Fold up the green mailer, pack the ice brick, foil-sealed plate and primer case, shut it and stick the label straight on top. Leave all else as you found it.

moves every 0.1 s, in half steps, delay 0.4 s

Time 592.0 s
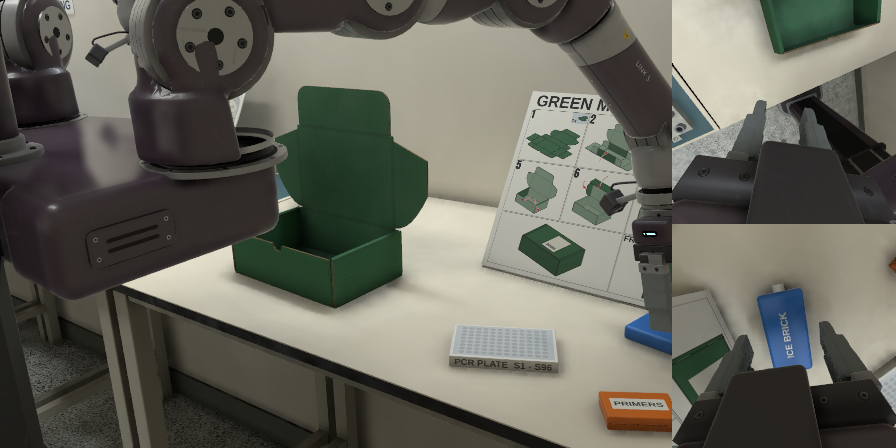C519 R601610450512598484420500440078e545507439 L435554535522596484533477408040e412443505

hold
hold
hold
R498498499501500498474
hold
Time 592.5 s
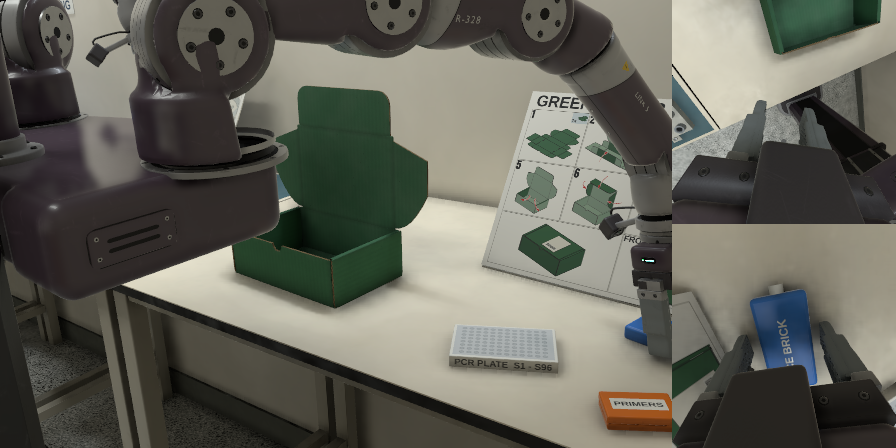C519 R601616450512598484420500440078e545513439 L435554535522596484533477408040e412443505

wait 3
R498498499500500500496
R496476500500498500500
R488440500500496500500
R461432506499482502500
R413460515499458502500
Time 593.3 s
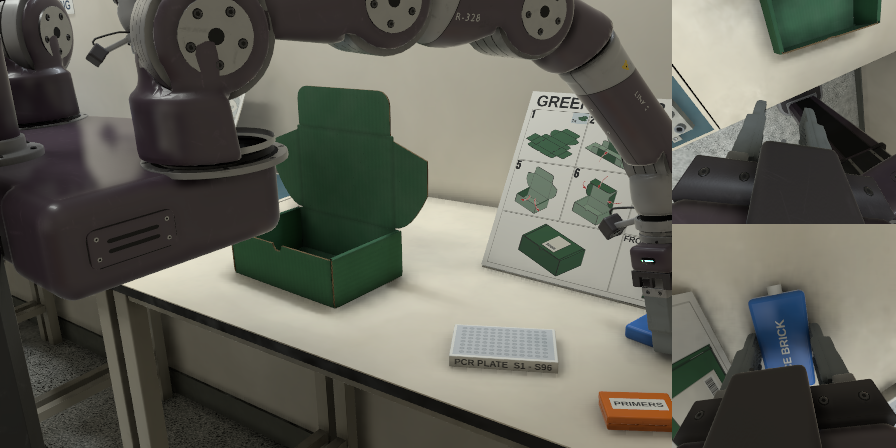C519 R601616450513598484420501440056e545512439 L435554535522596484533477408040e412443505

R382484528499444502500
R374490540498446503500
R374484547497450505500
R379476555497454505500
R380472560495458504500
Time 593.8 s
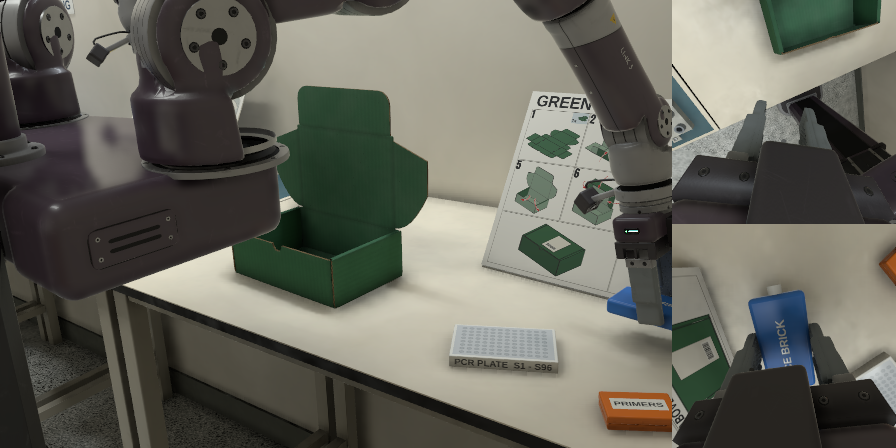C519 R588605452516598487435501424056e540491443 L435554535522596484533477408040e412443505

R380472560495460504500
R383472559495460504500
R383472559495460504500e426464548 Le500502500
R382472558496460502500e420468545
R380472560496458502500e417470538
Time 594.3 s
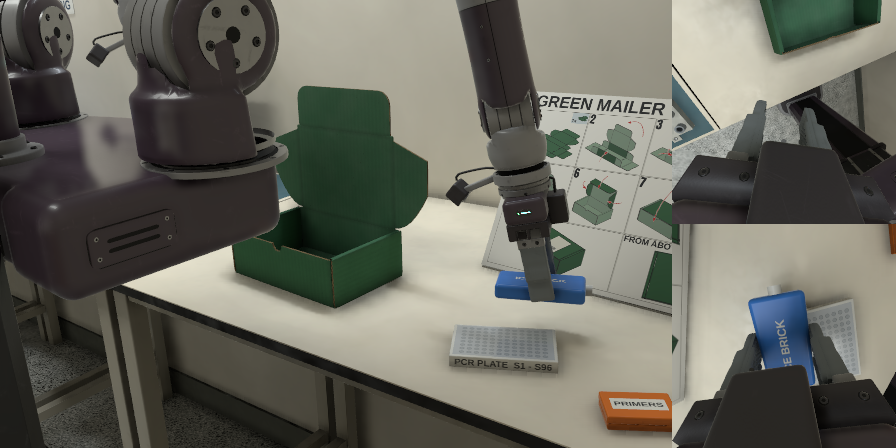C519 R556600467518598491475496403056e522478455 L435554535522596484533477408040e412443505

R380472560496458502500e416474537 Le501500503
R383472559496460502500
R391478569499456502500
R404486586503448502500
R423498605510442504500
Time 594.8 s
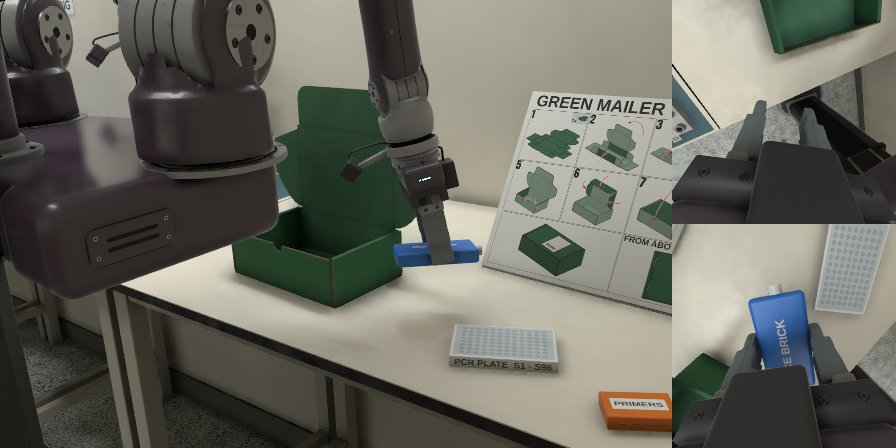C519 R524592483520598494513492401056e499469466 L435554535522596484533477408040e412443505

R446510622516436505500
R468512600516448505500
R487506551510474504500
hold
hold
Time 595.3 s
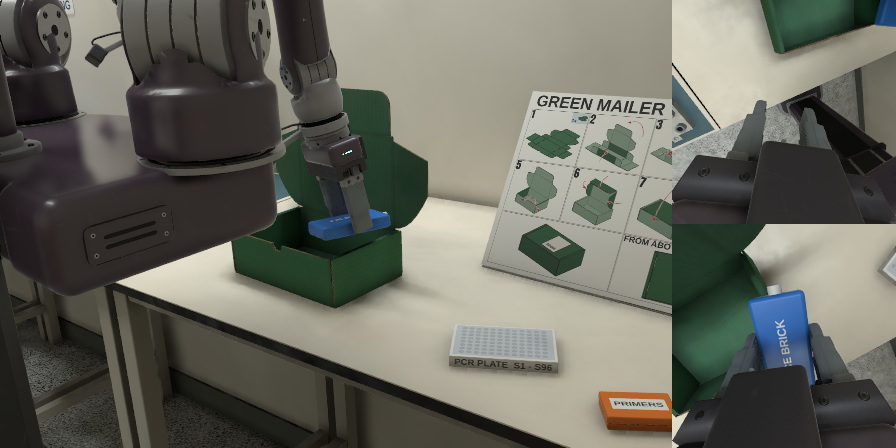C519 R499589507519598506557494418056e482470474 L435554535522596484533477408040e412443505

hold
hold
R497512493
R496528491
R498548492
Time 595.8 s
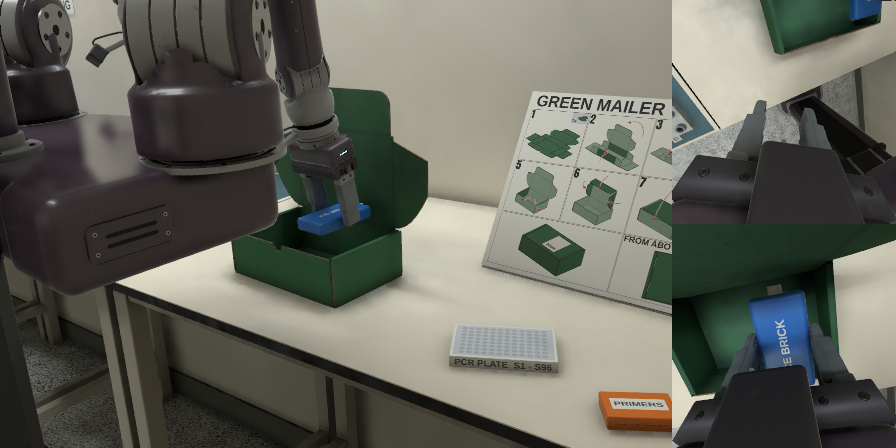C519 R496591517515598515571500429056e482472476 L435554535523596484533477408040e412443505

R500566496
R499574497
R499572497501500498500
R500552500
R501532498
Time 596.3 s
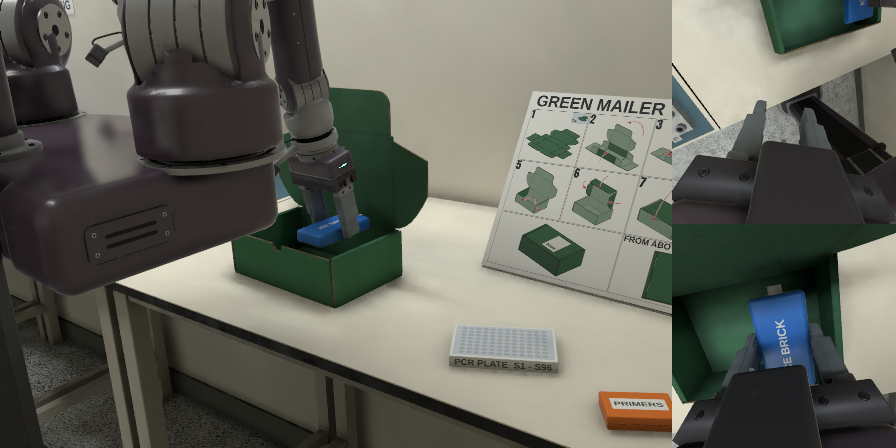C519 R496599516515598514571500429056e483481479 L435554535523596484533477408040e412443505

R499514497
R499506497
R499502497
hold
hold
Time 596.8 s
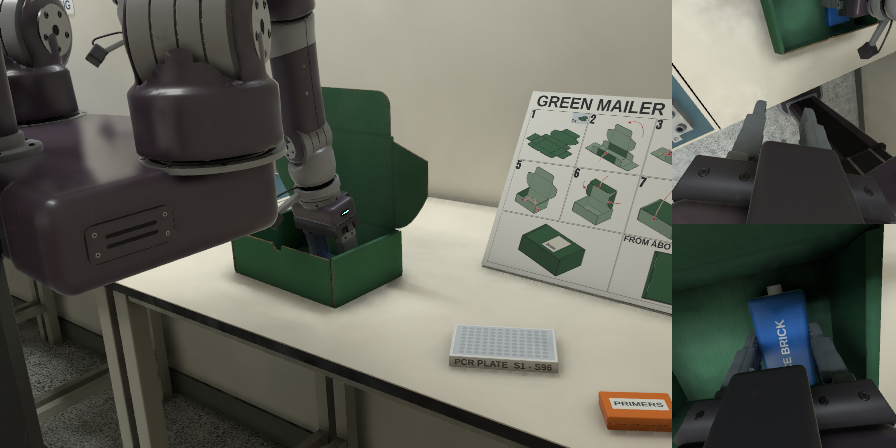C519 R496614516515598515571500429056e483493480 L435554535523596484533477408040e412443505

hold
R499498497500500500500
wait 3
R499498497500500500510
R499498497500500500509
hold
hold
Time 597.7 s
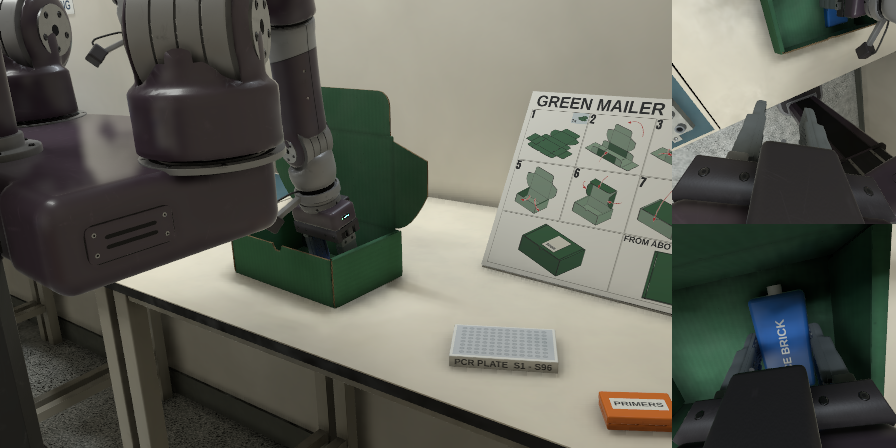C519 R495615516515598515570500429056e483494480 L435554535523596484533477408040e412443505

R502482497
R502438497
R501400494
R502386489498502496500
R512392472492512490500
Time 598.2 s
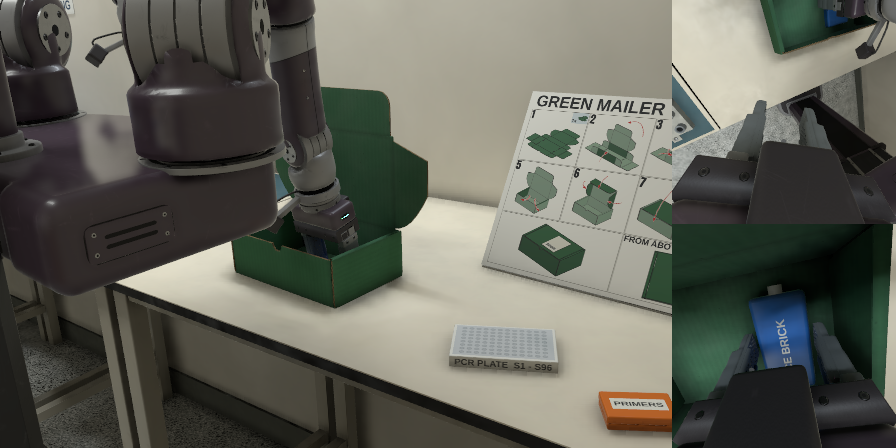C519 R495614516515598515570500429065e483492480 L435554535523596484533477408040e412443505

R535416437480532483500
R559452409472548485500
R575498398474554500500
R580532397479554515500
R582544398482554522500
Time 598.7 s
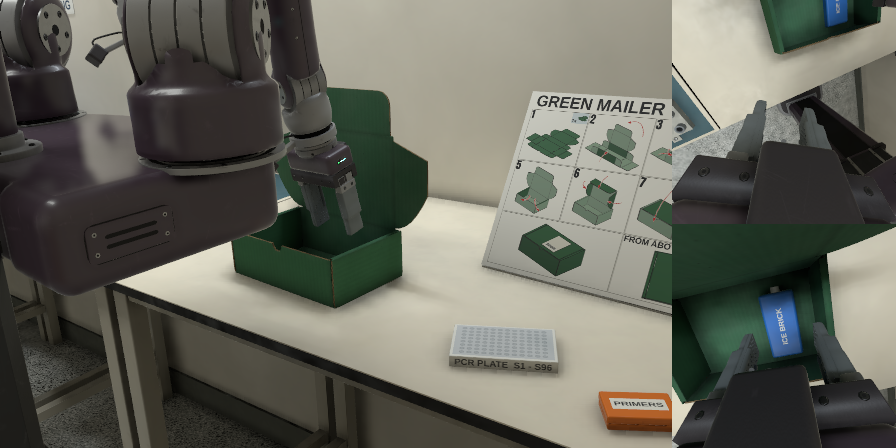C519 R498589512521597510565494425065e481469473 L435554535523596484533477408040e412443505

R578544400488552523500
R576540404496550521500
R577534402505546515500
R579526403514540504500
R583522401521536497500
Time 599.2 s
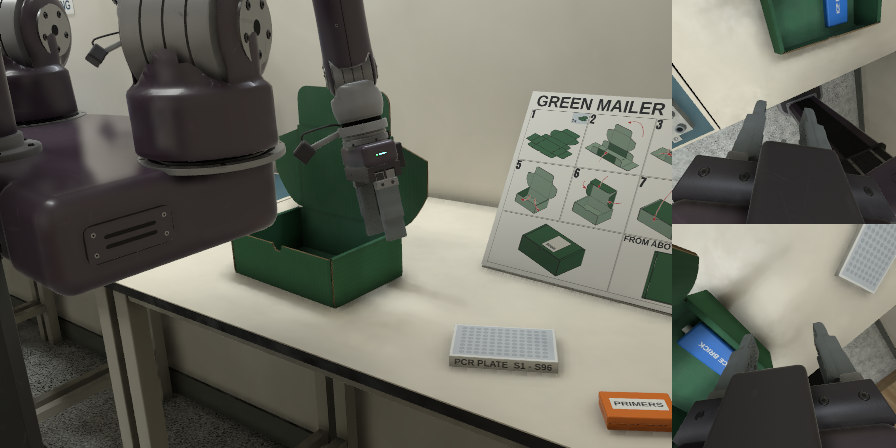C519 R518592486510598481524479405065e503473469 L435554535523596484533477408040e412443505

R584520402525534490500
R569514418523528486500
R538504453514514490500
hold
hold
